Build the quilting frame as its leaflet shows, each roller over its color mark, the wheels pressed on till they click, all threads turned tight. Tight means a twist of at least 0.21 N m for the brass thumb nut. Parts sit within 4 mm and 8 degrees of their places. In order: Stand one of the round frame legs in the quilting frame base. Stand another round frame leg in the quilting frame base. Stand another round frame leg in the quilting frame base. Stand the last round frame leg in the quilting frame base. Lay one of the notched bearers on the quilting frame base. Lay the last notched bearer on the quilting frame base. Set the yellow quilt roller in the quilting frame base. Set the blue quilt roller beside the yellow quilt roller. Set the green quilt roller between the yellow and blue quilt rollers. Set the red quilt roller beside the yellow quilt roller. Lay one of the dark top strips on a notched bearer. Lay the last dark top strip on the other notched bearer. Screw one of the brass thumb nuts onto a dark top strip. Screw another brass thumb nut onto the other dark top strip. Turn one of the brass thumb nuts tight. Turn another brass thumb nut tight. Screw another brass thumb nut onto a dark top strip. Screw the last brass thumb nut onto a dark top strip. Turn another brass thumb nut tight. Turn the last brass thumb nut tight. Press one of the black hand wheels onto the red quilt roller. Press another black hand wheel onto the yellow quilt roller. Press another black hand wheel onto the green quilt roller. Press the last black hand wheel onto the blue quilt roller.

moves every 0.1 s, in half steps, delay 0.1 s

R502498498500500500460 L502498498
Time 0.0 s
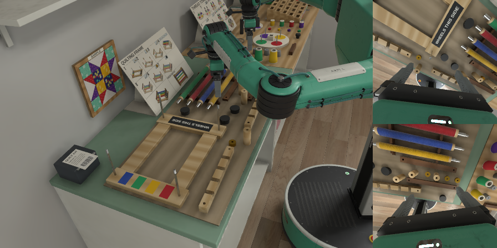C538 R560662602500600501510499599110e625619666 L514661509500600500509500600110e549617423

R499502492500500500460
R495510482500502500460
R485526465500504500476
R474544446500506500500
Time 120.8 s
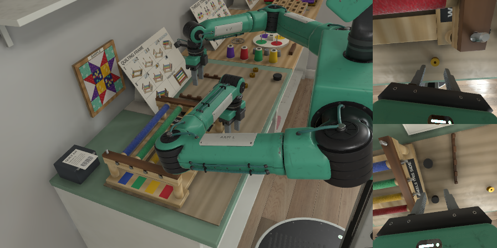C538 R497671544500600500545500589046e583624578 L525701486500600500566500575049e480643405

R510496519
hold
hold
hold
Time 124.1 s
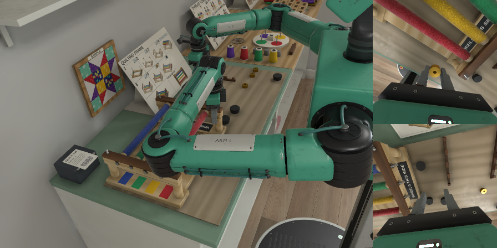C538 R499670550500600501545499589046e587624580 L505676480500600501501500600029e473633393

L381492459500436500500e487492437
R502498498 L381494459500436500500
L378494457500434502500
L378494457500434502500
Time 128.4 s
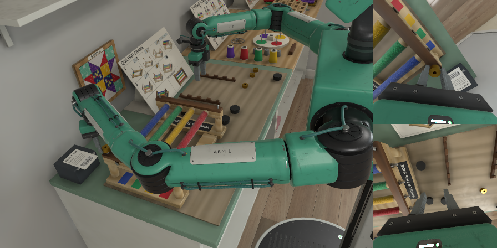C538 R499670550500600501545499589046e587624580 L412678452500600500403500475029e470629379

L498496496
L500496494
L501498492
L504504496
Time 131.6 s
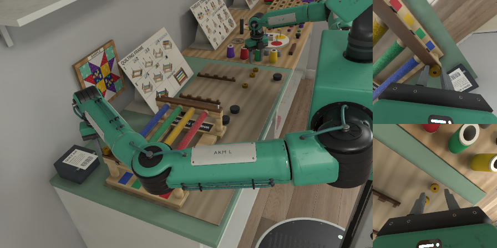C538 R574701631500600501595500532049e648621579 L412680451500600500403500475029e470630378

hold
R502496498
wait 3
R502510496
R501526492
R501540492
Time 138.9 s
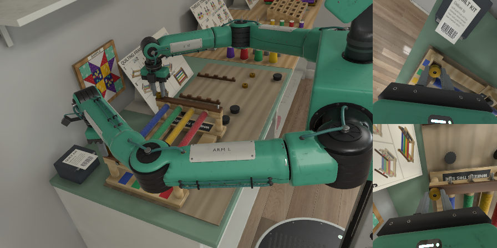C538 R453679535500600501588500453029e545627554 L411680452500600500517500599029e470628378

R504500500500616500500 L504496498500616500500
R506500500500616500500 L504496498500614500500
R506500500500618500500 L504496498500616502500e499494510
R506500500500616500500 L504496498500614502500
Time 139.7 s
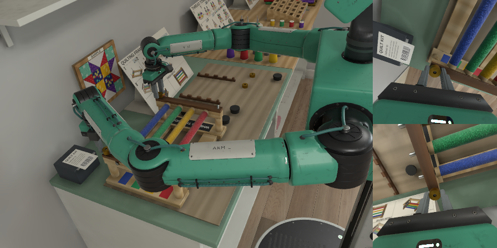C538 R453679535500600501438501422029e545630554 L412680452500600501594500466029e470626378

R504500498498616500500 L502496498500614502500
R504500498500618500500 L502496498500616502500e501496512
R504500498500618500500 L502496498500616502500
R504500498500618500500 L502496498500616502500
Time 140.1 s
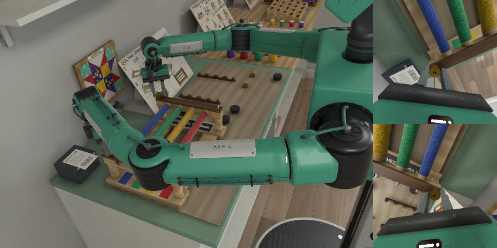C538 R453679535500600501400500498029e545631553 L412680452501600500534500406029e470625378

R504500498500616500500 L502496498502614502500
R504500498500618500500 L502496498502616502500e500496506
R502500498500608500500 L502496498502608502500
R502500498500568500500 L502496498502568502500
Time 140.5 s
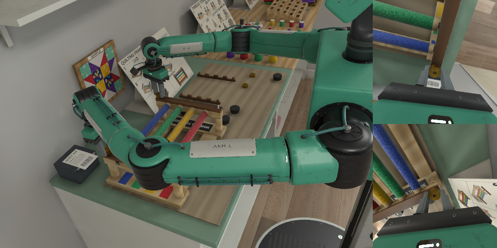C538 R453679535500600501434499575029e545633553 L412680451500600500451500413029e470625378

hold
L502496498500504500500
hold
hold
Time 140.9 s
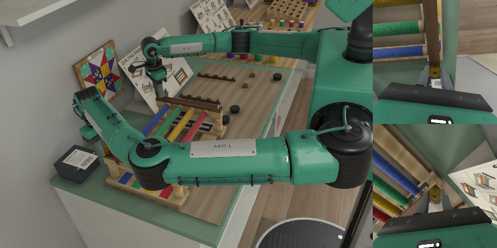C538 R453679535500600501450499587029e545634552 L412680451500600500435500424029e470625378

R502502498500450502512 L502496498500450500512
R502502498500400502500 L502496498500400500500e501498510
R502500498500382500500 L504496500500382500500
R502496500500382500500 L504498500500382500500
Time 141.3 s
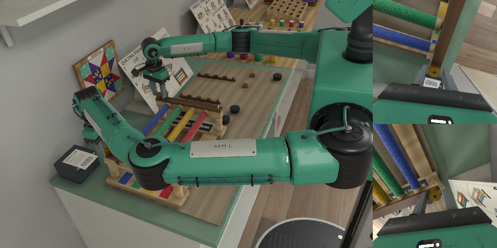C538 R453679535500600501416499554041e545634553 L411680451500600500477500403041e470625378

R502496498500382500500 L504498498500382498500
R502498500500380500500 L504498498500382498500e503504512
R502498498500380500500 L502498500500382500500
R502498498500382502500 L502498500500380500500
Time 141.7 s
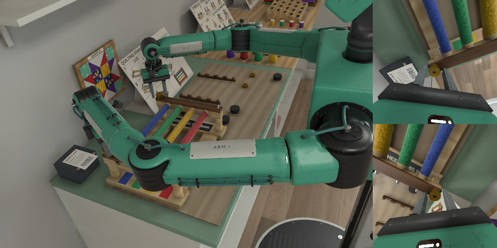C538 R453679535501600501405501468041e545631553 L412680451500600500561500421041e470625378

R502498500500384502500 L504498498500382500500e502504506
R502496500500382500500 L504498498500382500500
R502496498502382500500 L502498498500382500500
R502498498500382502500 L502498498500382500500e501500512
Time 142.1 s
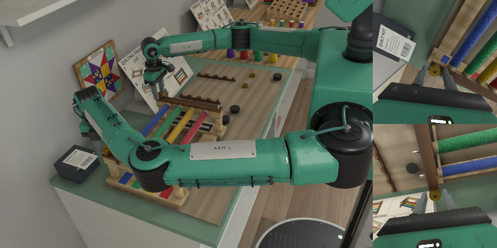C538 R453679535500600501465501406041e545630553 L412680451500600500600500498041e470626378

R504500498500382500500 L502498500500382500500
R504498500500382500500 L502496500502382500500
R502496498500380500500 L504498498502380498500
R502498500500382500500 L502498496500382498500e503506512
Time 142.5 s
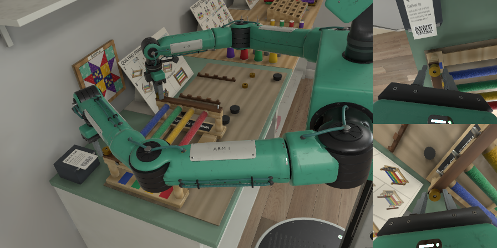C538 R453679535500600501551501414041e545628554 L412680452499600500564500577041e470627378

R502498498500382500500 L502498498500382500500
R502498500500384500500 L504498500500382500500e501500510
R502498498500382500500 L504498500500382500500
R502498498500384500500 L502496500500384500500
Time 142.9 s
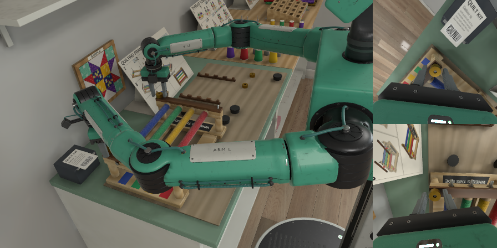C538 R453679535500600501599500485041e545627554 L412680451500600500480500598041e470627378

R502498498500382500500 L502498498502380500500
R502498500500382500500 L502498498502382500500e501502508
R502498500500380500500 L502498498500382500500
R504498500500398500460 L504496498500398500460
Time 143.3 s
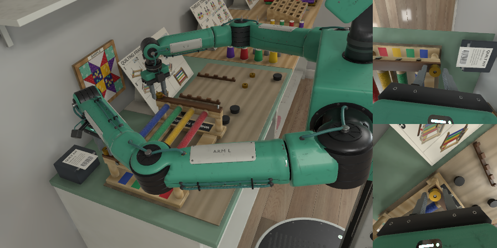C538 R453679535500600501573499568041e545626554 L411680451500600500411499546041e470629378

R504498500500482500500 L504498500500480500500
R502496498500570500500 L504498500500570500500
R502496500500610500500 L504498500500612500500e501492510
R502496498500618502500 L504498498500620500500
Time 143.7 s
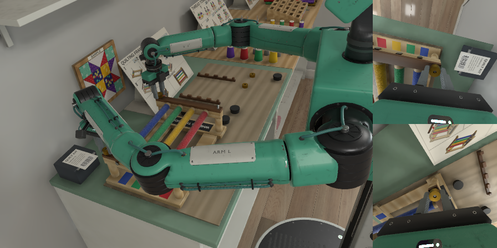C538 R453680535500600501577499564029e545626554 L411680451499600500414499550029e470629378

R502496500500620502500 L504498498500620500500
R502496500500620500500 L504498498500618500500
R502496500500618500500 L504498498500618500500e501496512
R502496500500620500500 L504498498500620502500
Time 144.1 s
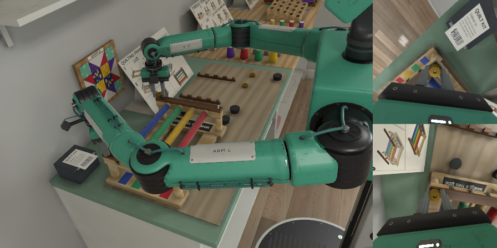C538 R453680535500600501598500480029e545627554 L411680452500600500485500599029e470628378

R502496500500620500500 L504498498500620502500
R502496500500618500500 L504498498500618500500e501492510
R502496500500620500500 L504498498500618500500
R502496500500620500500 L504498498500618500500
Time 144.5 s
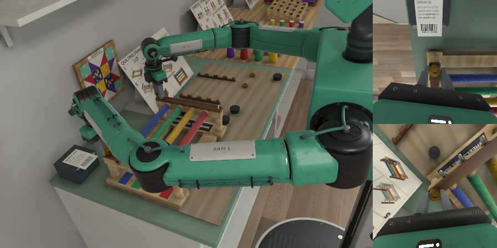C538 R453680535500600501545500411029e545628554 L411680452500600501569500573029e470627378

R502498500500618500500 L504498498500618500500
R502498500500618500500 L504498498500620502500e501498508
R502498500500618500500 L504498498500618502500
R502498500500620500500 L504498498500618502500
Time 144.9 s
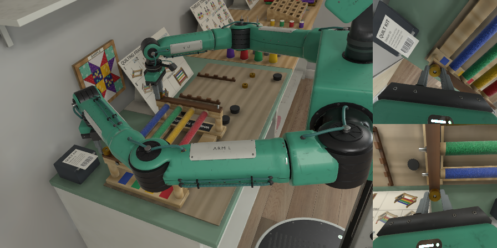C538 R453680535500600501459501409029e545629554 L412680452500600501600500492029e470626378

R504498500500618500500 L502498498498618502500e503494510
R504498500500620500500 L502498498500620502500
R504498500500618500500 L502498498500618502500
R502498500500620500500 L502498496500620502500
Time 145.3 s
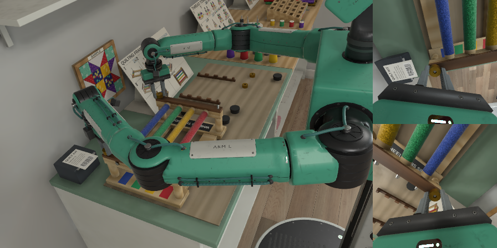C538 R453680535500600501403500475029e545631553 L412680452501600500557500418029e470625378

R502498500500620500500 L502498498500620502500e502496506
R504498500500618500500 L502498498502618502500
R504498500500618500500 L502498498502618502500
R504498500500610500500 L502498498502610502500
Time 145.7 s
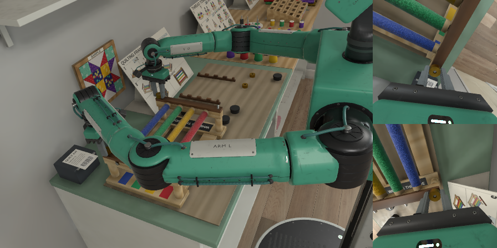C538 R453680535500600501420500560029e545633553 L412680451500600500471500404029e470625378

R504498500500570500500 L502498498502568502500e499496508
L502498498500524500500
R504498500500504500500
hold
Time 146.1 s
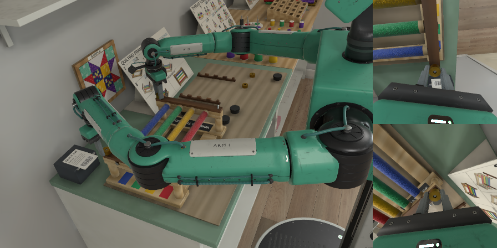C538 R453680535500600501452499588029e545634553 L412680451500600500434500425029e470624378

R504498500500490500513 L502498498500492500512
R504498500500448500500 L502498498500450500500
R504498500500406500500 L502498500500406500500
R502496498500386500500 L504498500500386500500
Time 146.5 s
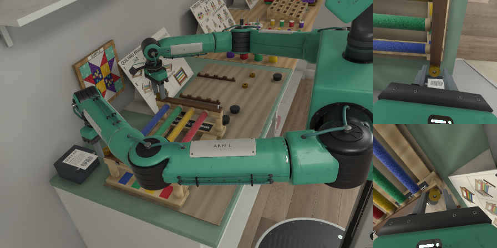C538 R453680535500600501431499573042e545633553 L411680451500600500455500411041e470624378

R502496498500380500500 L504498500500382500500e503500508
R502498498500380500500 L504498498500380500500
R502498498500382500500 L502496498500382500500
R502496498500382502500 L502498500500382500500
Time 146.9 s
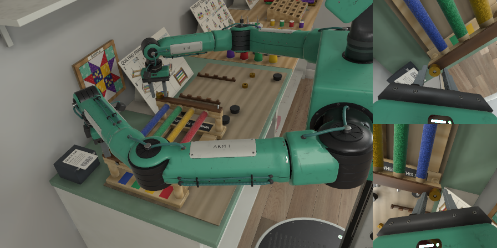C538 R453680535500600501400501492042e545632553 L412680451500600500542500409041e470625378

R502498498500382502500 L502498500500382500500e503500510
R502498500500382500500 L504498498502382500500
R502498500502382500500 L502496498502382500500
R502496498500382500500 L502498498500380498500
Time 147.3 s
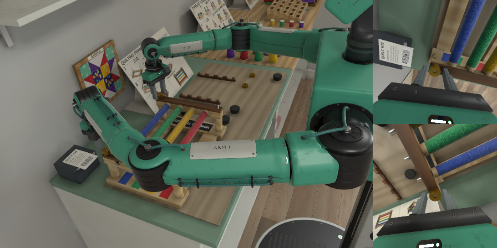C538 R453680535500600501444501417042e545630554 L412680451499600501597501476041e470625377

R502498498500382500500 L502498500500382498500e501502518
R502498500500380502500 L504498500500382500500
R504496500500382502500 L504498498500382500500
R504496498500382500500 L504498498500380498500e503506512
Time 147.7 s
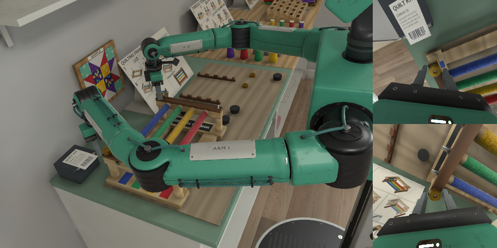C538 R453680535500600501530501405042e545629554 L412680452499600500580500561041e470626378

R502498498500382500500 L502498498500382500500
R502498498500382500500 L502498498500382500500
R502498500500382500500 L502500498502382500500e499502510
R502498500502382500500 L502498500502382500500
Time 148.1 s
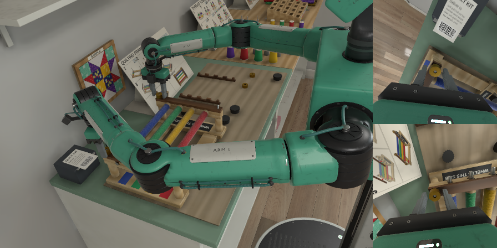C538 R453679535500600501593500464042e545627554 L412680451500600500502500600041e470628378

R502498498502380500500 L502496500500382500500
R502496498500382500500 L504498498500382498500
R502496500500380500500 L504498498500380498500e503504510
R502498500500382500500 L502498498500382500500
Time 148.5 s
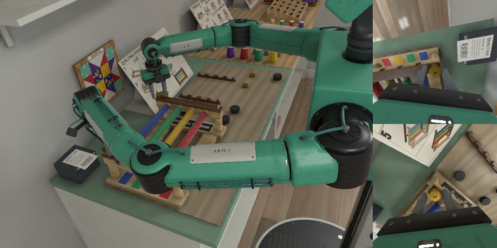C538 R453679535500600501587500550042e545626554 L412680451500600500424500565041e470629378

R504498498500398500460 L502496500500398500460
R504498498500480500500 L504498500500480500500
R502498500500568500500 L504498500500568502500
R502498500500612500500 L504498500500612502500e500490506
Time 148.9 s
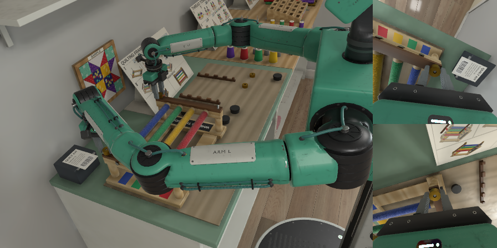C538 R453679535500600501561499579029e545626554 L411680451500600500405500531029e470629378

R502498500500618500500 L504498500500618500500
R502498500500620500500 L504498498500620500500
R502498500500618500500 L504498498500618500500
R502498500500618500500 L504498498500618500500e501496510
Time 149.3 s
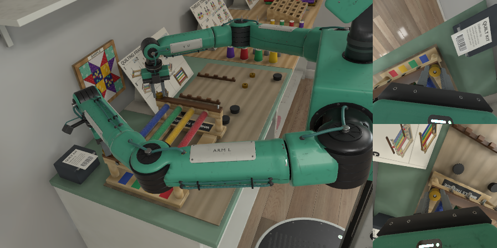C538 R453680535500600501600500502029e545627554 L411680451500600500464500593029e470628378

R502498500500618500500 L504498498500618502500
R504498500500618500500 L504498498500618502500
R504498500500618500500 L504498498500618500500e501496510
R504498500500620500500 L504498498500620500500
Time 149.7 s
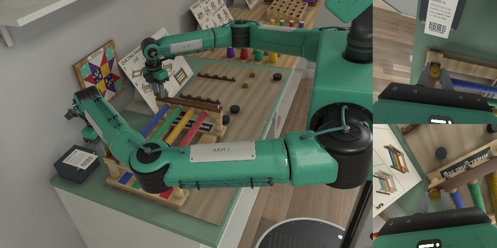C538 R453680535500600501565501424029e545628554 L411680452499600500550500587029e470628378

R504498500500620500500 L504498498500620500500
R504498500500618500500 L504498498500618500500e501496512
R504498500500618500500 L504498498500618500500
R504498500500618500500 L504498496500618502500
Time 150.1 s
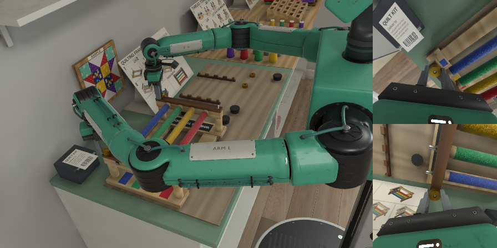C538 R453680535500600501480501402029e545629554 L411680452500600500599500515029e470626378

R504498500500618502500 L504498496500618502500e500500506
R504498500500620502500 L502498496500620502500
R504498500500620500500 L502498498500620502500
R504498500498618500500 L502498498500618502500e501498512
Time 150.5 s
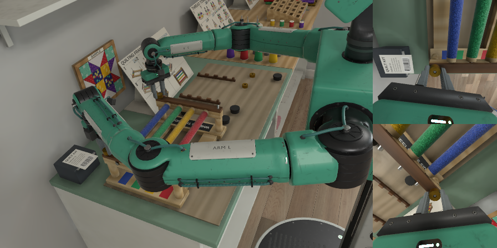C538 R453680535500600501411501454029e545630554 L412680452500600501573500432029e470626378

R504498498498618500500 L502498498500618502500
R504498498500618500500 L502498498500618502500
R504498498500620500500 L502498498500618502500e502494506
R504498498500618500500 L502498498502618502500
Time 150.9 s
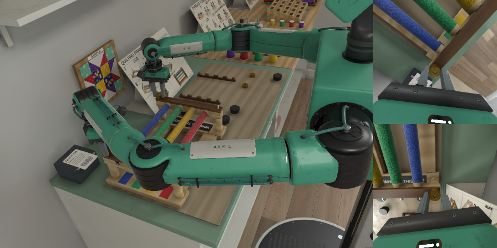C538 R453680535500600501409500541029e545632553 L412680452501600500493500400029e470626378

R504498500500610500500 L502498498502610502500
R504498500500570500500 L502498498502570502500
hold
hold
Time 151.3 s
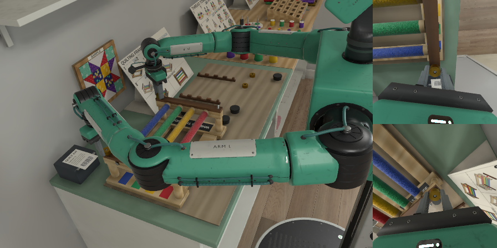C538 R453680535500600501451499587029e545633553 L412680451500600500434500425029e470625378

hold
R502498500500450500513 L502498498500450500512
R502498500500400500500 L502498498500402500500e501498512
R502498498500384500500 L502498498502384500500
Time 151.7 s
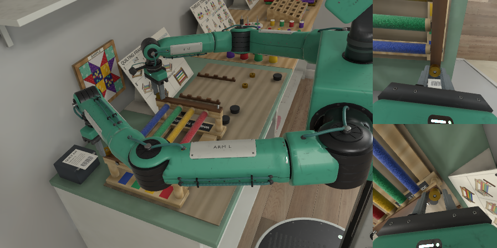C538 R453680535500600501431499573042e545633553 L412680451500600500455500411039e470625378

R502498498500382500500 L502498500502382500500
R502498498500382500500 L504498500500382498500
R502496500500382502500 L504498500500382498500e501500514
R504496500500382502500 L504498500500382500500
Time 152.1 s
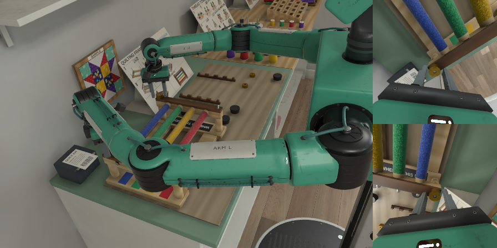C538 R453680535500600501400500492042e545631553 L412680451500600501541500409041e470626378

R504498498500382500500 L502496498500382500500
R502498498500380500500 L502498498500382500500
R500498498500382500500 L502500498500382498500e503504512
R502498498500382500500 L504498500500380498500
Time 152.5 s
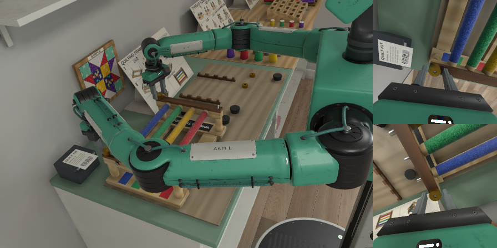C538 R453680535500600501444501417042e545630554 L411680451500600500597501474041e470626377

R504498498500382500500 L504496500500382500500
R504498500500382502500 L504498498500384500500e501506510
R502496500500382502500 L502498498500382500500
R502496498502382500500 L502498498500382500500
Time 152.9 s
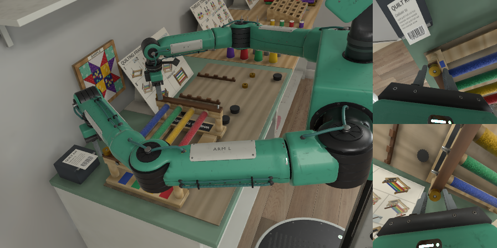C538 R453680535500600501529501404042e545628554 L412680451500600500580500559041e470627378

R502498498500382500500 L502498500500384498500e503502514
R502498498500382500500 L502498498502382498500
R502498500500382500500 L502496500500380500500
R502498500500382500500 L504498498500382500500e501504510
